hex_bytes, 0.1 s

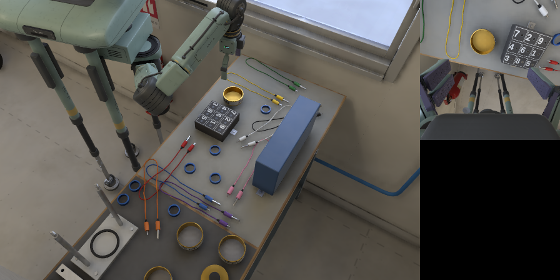R 46 865 924, 0 100 0, -31 0 -95, 120. Base. Camera 1963, -2 82 57, 100 3 0

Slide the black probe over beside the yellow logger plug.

8927EB8117FF8007B9000800800800
